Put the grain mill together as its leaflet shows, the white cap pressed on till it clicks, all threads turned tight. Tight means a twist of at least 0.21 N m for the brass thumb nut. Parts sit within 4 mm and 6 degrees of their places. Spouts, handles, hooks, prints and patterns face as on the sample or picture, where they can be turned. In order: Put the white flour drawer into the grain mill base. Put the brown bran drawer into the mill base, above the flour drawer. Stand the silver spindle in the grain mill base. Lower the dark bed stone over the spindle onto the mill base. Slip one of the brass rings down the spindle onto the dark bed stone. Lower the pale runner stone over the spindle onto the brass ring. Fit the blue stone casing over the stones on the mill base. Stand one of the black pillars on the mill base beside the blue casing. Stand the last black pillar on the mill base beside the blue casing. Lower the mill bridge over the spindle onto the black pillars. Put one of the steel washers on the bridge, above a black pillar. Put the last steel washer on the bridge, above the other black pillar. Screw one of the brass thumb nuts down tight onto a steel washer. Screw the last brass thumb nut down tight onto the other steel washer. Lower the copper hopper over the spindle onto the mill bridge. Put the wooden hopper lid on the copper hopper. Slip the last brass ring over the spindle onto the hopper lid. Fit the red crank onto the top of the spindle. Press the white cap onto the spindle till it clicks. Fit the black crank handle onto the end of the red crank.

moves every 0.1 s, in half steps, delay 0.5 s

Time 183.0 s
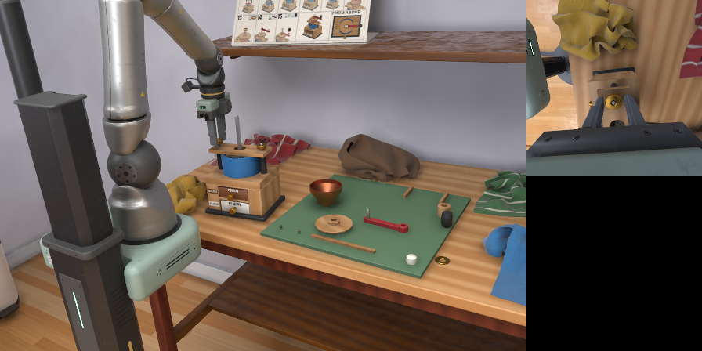C523 R464615582499600500536500593035e432504515

R500500500
hold
hold
hold
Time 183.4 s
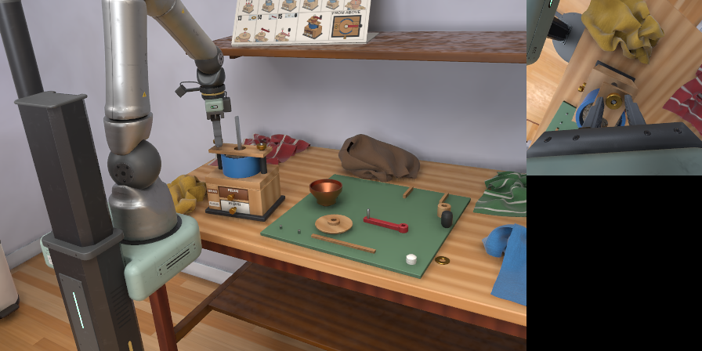C523 R464615582500600500490500600035e434504514

hold
R500500500500544500500
R500500500500588500500
R500500500500602500500
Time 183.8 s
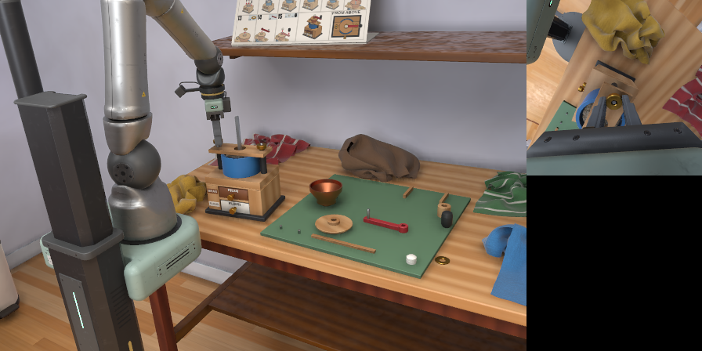C523 R464615582500600500490500599027e434504514

R499500502500604500500
R499500502500602500500
R500500503500602500500
R500500503500604500500
R500500503500604500500
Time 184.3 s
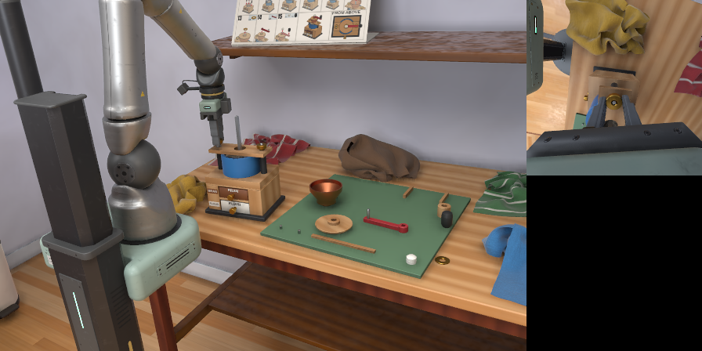C523 R464615582500600500532500595027e432504515

R500500503500602500500
R500500503500602500500
R503500503500604500500
R503500503501604498500
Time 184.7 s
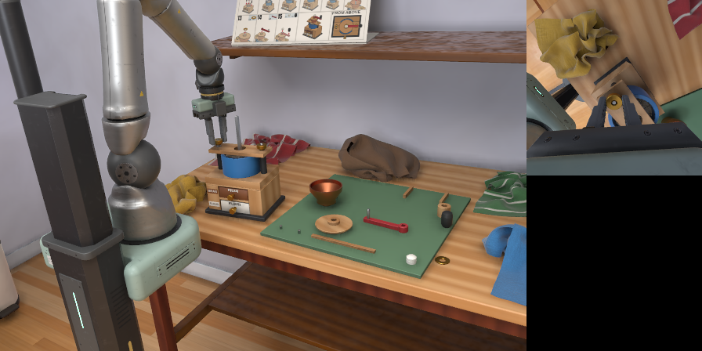C523 R464615581500600500589500545027e431504515

R503500503501602498500
R503500503501604498500
R503500503501604498500
R504500501501604498500
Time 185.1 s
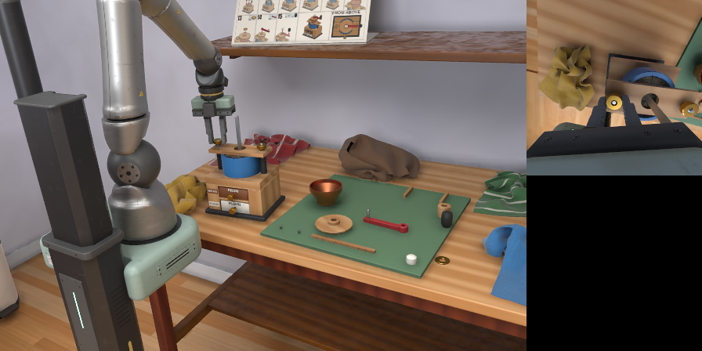C523 R463615581500600500595500468027e431504516

R504500501500602500500
R504500501500602500500
R504500501500604497500
R503500500498604499500
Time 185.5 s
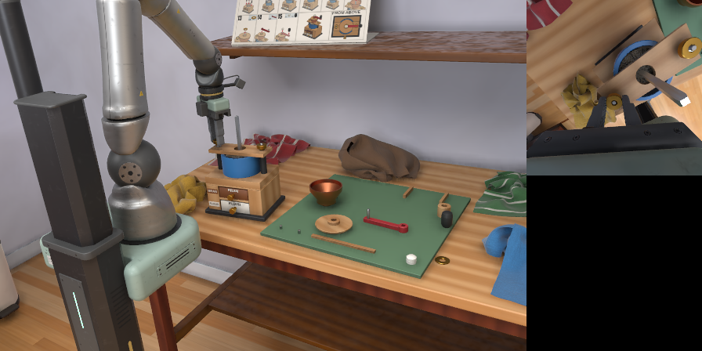C523 R463615582500600500544500410027e431504516

R503500500500604500500
R504500498500604500500
R504500498500602500500
R504500498498596499510
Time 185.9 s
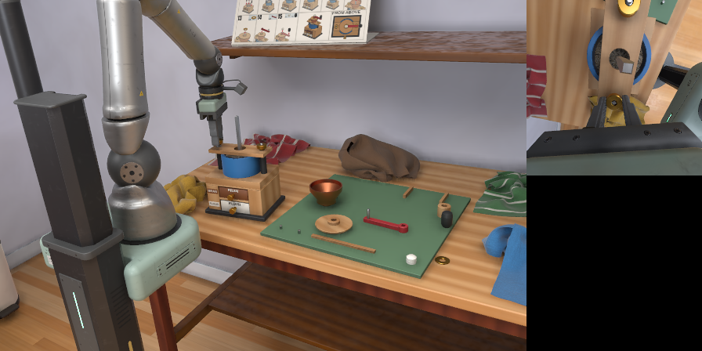C523 R463615582500600500468500405027e431504516

R501500498498560499508
R501500498
hold
R500500500500492500500
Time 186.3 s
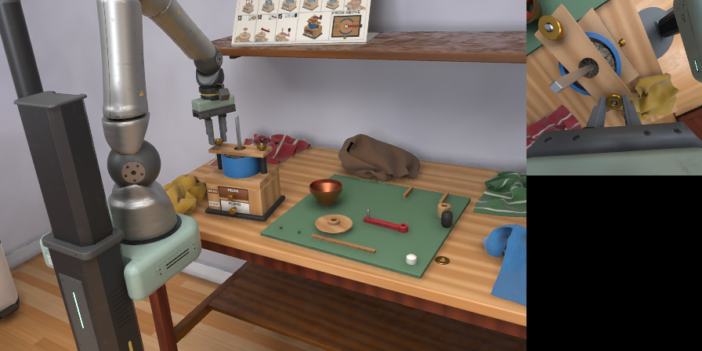C523 R463615582500600500410500456027e431504516

R500500500500456500500
R500500500500418500500
R500500500500402500500
R500500500500398500500
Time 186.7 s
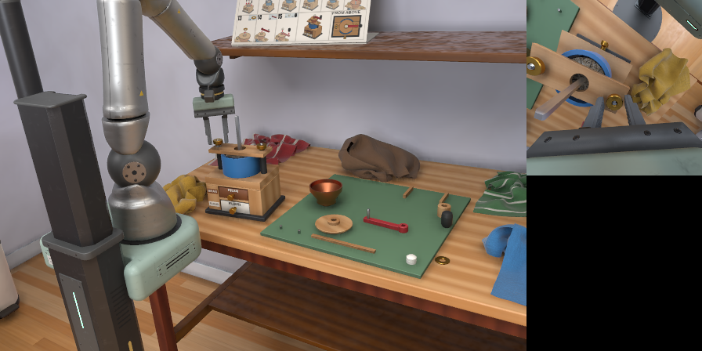C523 R464615582500600499400500490035e431504516

R500500500500396500500e507500495
R500500500500396500500
R503500500500388500500
R500500500499392502500
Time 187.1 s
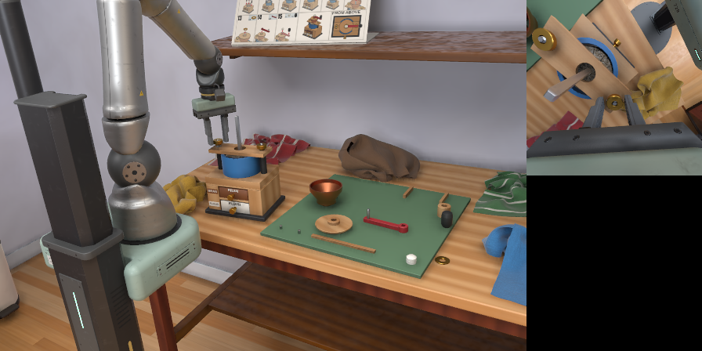C523 R464615582500600499413500451035e431504516

R499500502499398502500
R500500500500398500500
R500500500500396500500
R500500500500396500500
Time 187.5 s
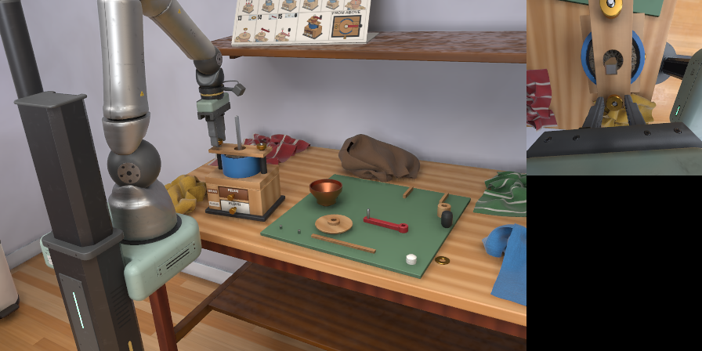C523 R464615582501600500473500404035e431504516

R500500500500398500500
R498500499500398500500
R500500500500398500500
R500500500500398500500
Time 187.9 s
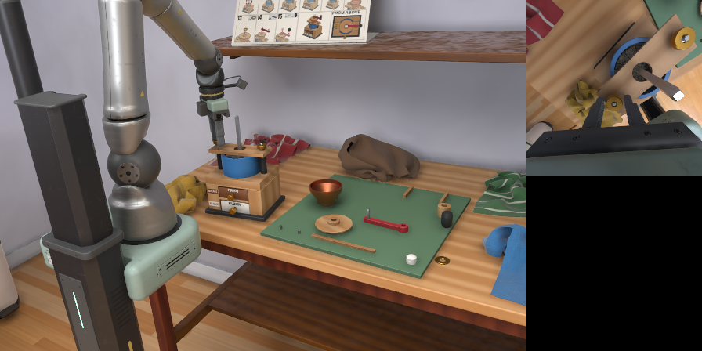C523 R464615582501600500550500413035e432504516

R500500500500396500500
R500500500500396500500
R500500500500398500500
R500500500500398500500e508500496
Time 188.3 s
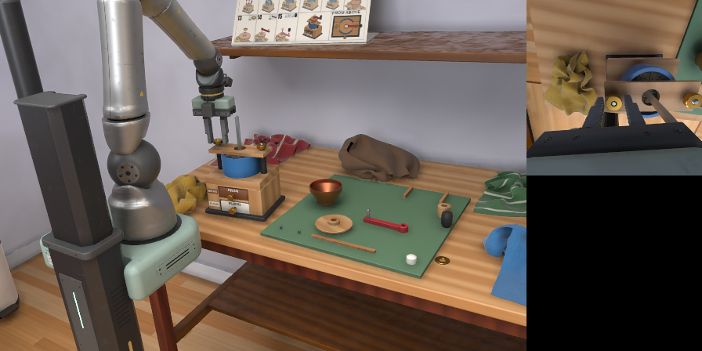C523 R464615582500600500596500474035e431504516

R500500500500396500500
R503500500500396500500
R500500500500398500500
R500500500500404500500e508500494
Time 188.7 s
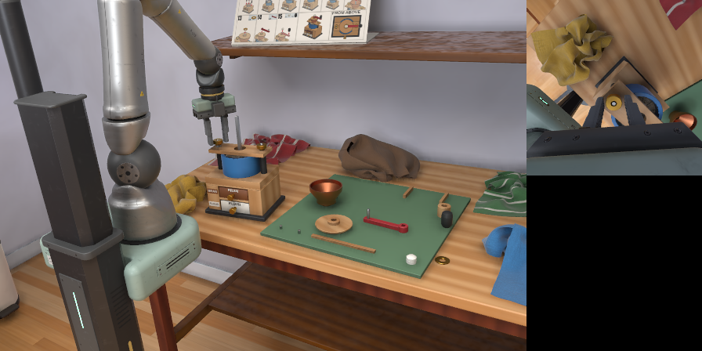C523 R464615582500600500587500550035e431504516

R500500500500440500500
hold
hold
R500500500500500500465
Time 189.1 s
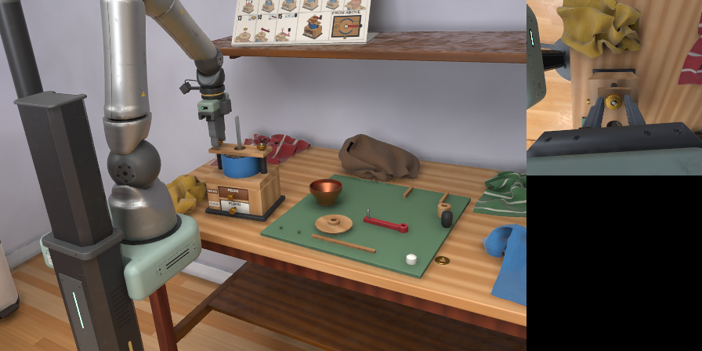C523 R464615582500600500526500597035e433504515

hold
hold
hold
hold
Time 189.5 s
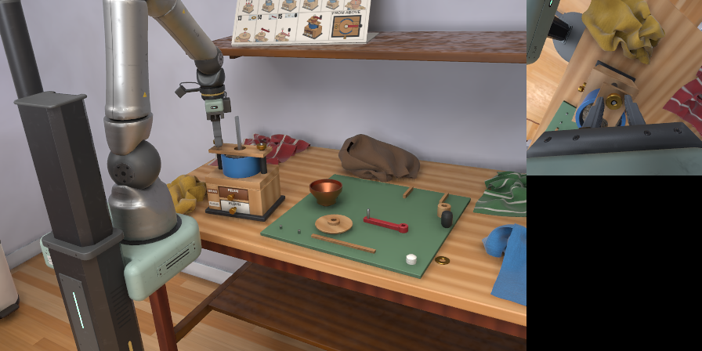C523 R464615582500600500490500600035e435504514

hold
R500500500500544500500
R500500500500588500500
R499500502500602500500
R499500502500602500500
R499500502500602500500
R500500503500602500500
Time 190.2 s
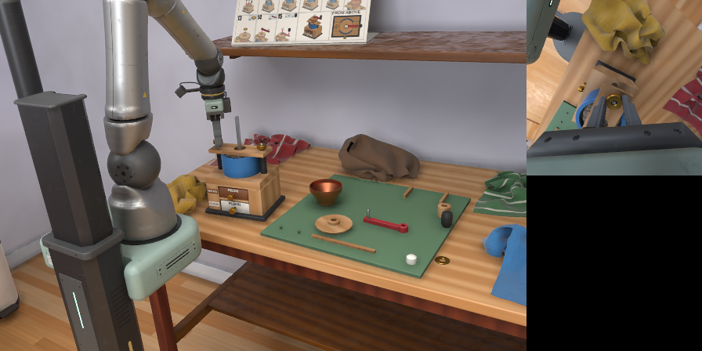C523 R464615582500600500490500599027e435504514

R500500503500604500500
R500500503500604500500
R500500503500602500500
R500500503500602500500
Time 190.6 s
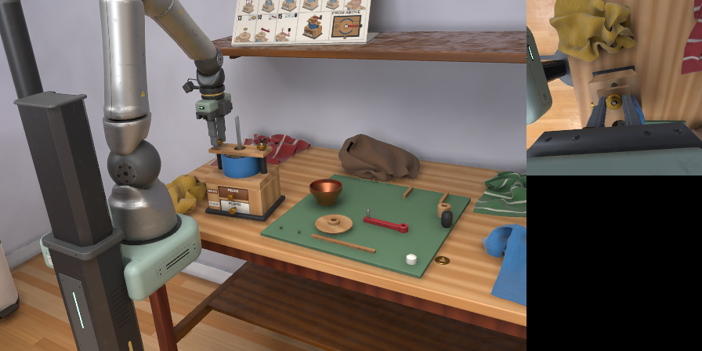C523 R464615581500600500558500581027e432504515

R502500504500604500500
R503500503500604500500
R503500503501602498500
R503500503501604498500
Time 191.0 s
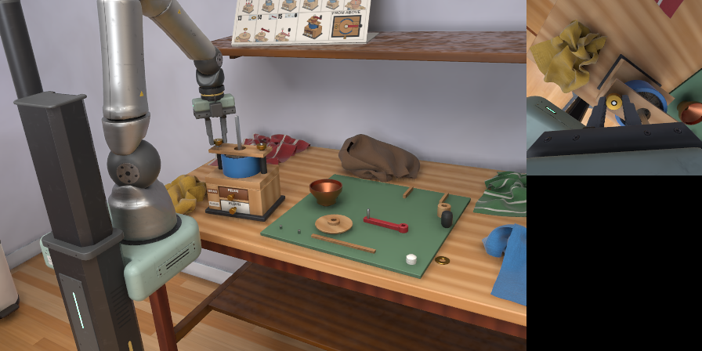C523 R464616581500600500599500517027e431504516

R503500503500604500500
R504500501500602500500
R504500501498602499500
R504500501498604499500
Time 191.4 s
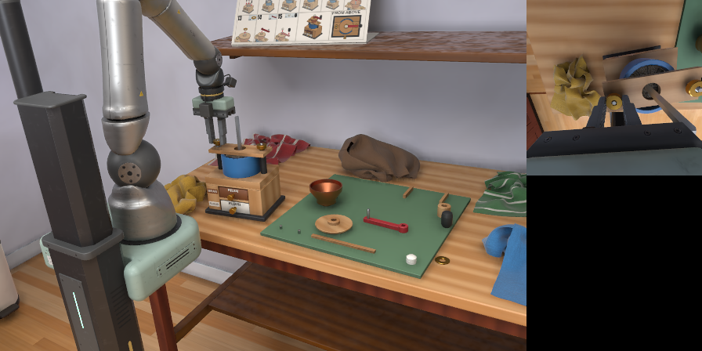C523 R463616581500600500582500442027e431504516

R504500501498604499500
R504498501498602499500
R504498498498602499500
R504498498498604499500
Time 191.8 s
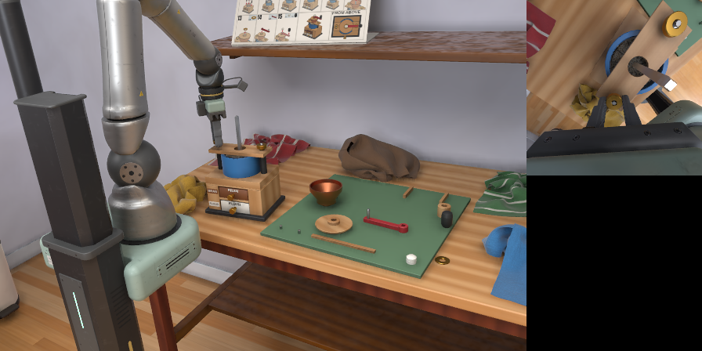C523 R463616582500600500517500401027e431504516

R504498498498604499500
R504498498498596499510
R503498497500560500508
hold
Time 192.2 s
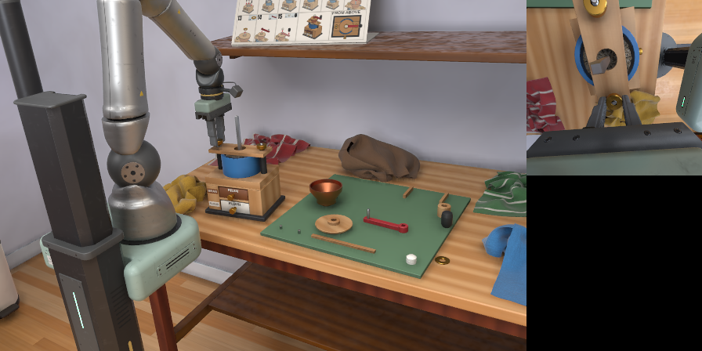C523 R463616582500600500442500418027e431504516

R500500500
R500502500498492499500
R500502500498456499500
R500500500500416500500
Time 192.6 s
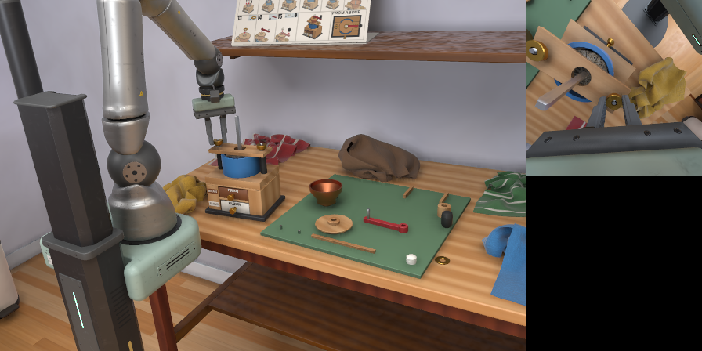C523 R463616582500600500402500481029e431504516

R500500500500398500500e508500496
R500500500500394500500
R501500498500386500500
R500500500500392500500
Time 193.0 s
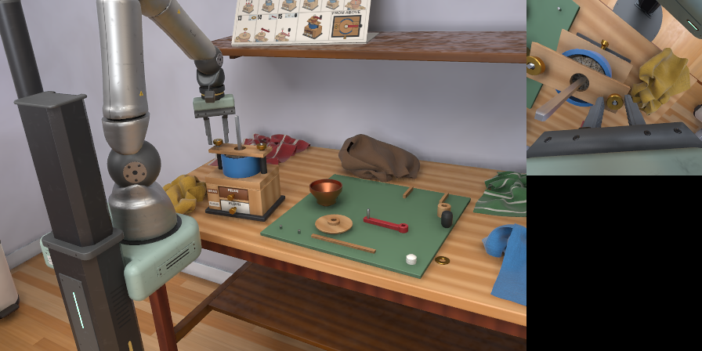C523 R464616582500600500401500488035e431504516

R499500502500396500500
R500500500500394500500
R500500500500394500500
R500500500500394500500
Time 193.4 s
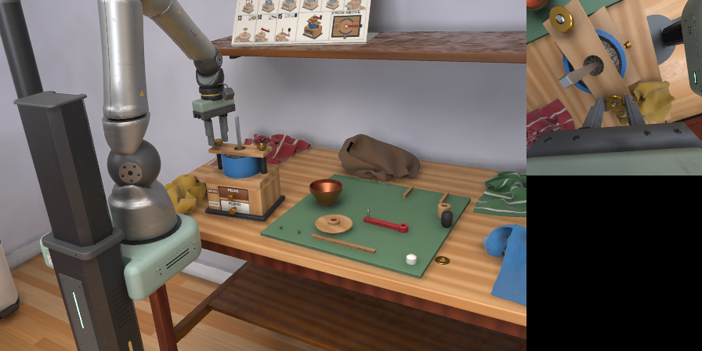C523 R464616582500600500432500427035e432504516

R500500500500394500500
R500500500498394499500
R500500500498394499500
R500500500500394500500
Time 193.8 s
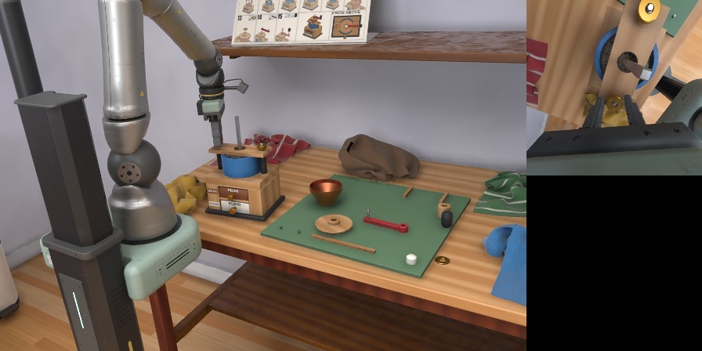C523 R464616582500600500506500400035e431504516

R500498500500394500500
R500500500500394500500
R500500500500394500500
R500500500500394500500e509500495
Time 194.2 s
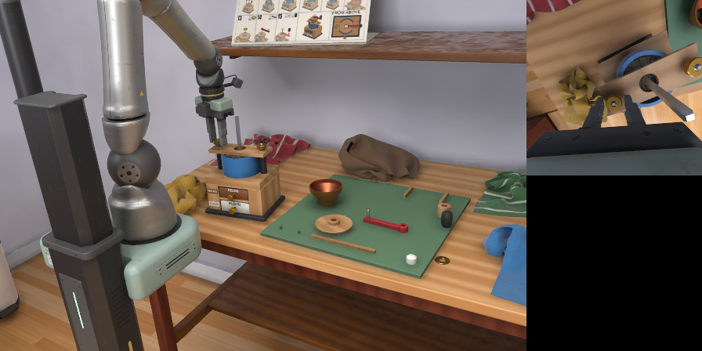C523 R464616582501600500576500436035e431504516

R500500500500394500500
R503500500500396500500
R497500500500396500500
R500500500500394500500
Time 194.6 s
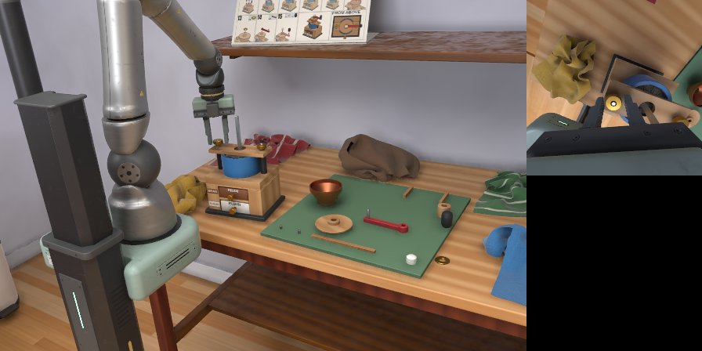C523 R464616582500600500599500511035e431504516

R500500500500394500500e515502494
R500500500500394500500
R500500500500394500500e530504486
R500500500500402500500
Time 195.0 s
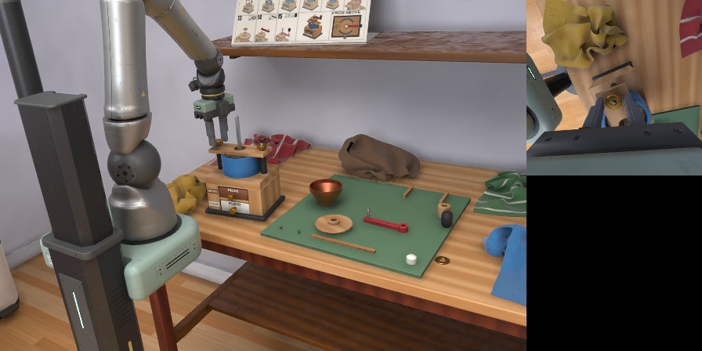C523 R464616582500600501561500579035e433504515

R500500500500440500500
R500500500500480500500
hold
R500500500500500500465
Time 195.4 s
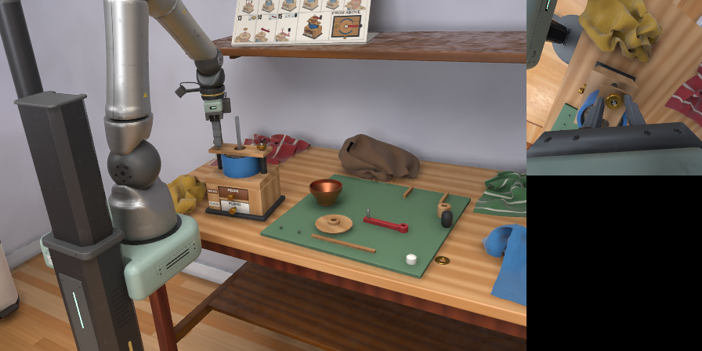C523 R464616582500600500485500599035e436504514

hold
hold
hold
hold
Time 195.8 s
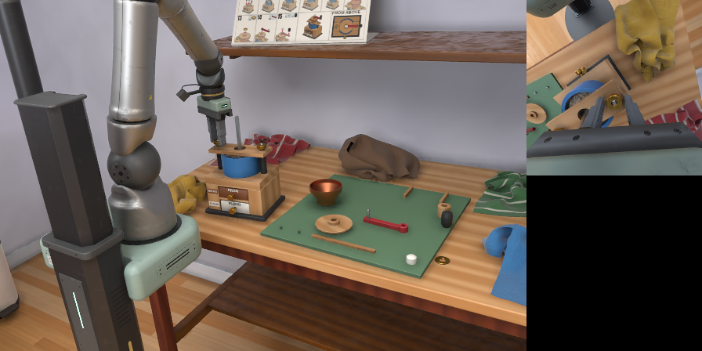C523 R464616582500600500442500581035e442505511

hold
R500500500500544500500
R500500500500590500500
R500500500500606500500
R500500500500606500500
R500500500500606500500
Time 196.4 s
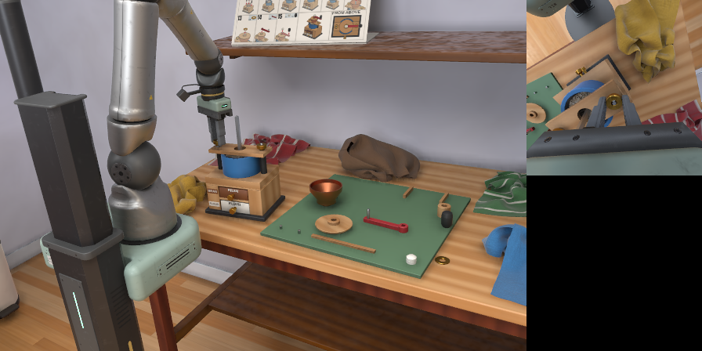C523 R464616582500600500442500581027e442505511

R500500500500606500500
R500500500500606500500
R502500501500606500500
R502500501500606500500
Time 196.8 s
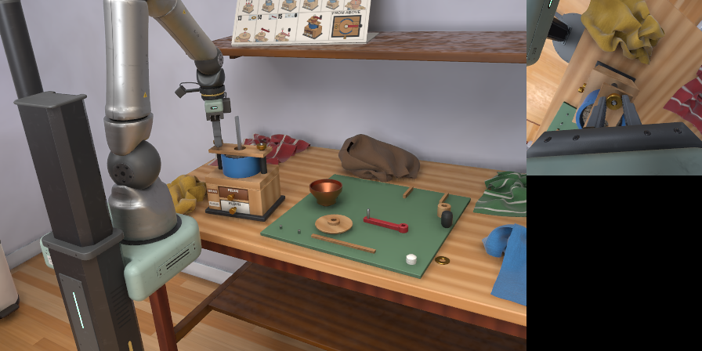C523 R464616582499600500501500600027e435504514

R502500501500606500500
R502500501500604500500
R502500501500604500500
R502500501500606500500
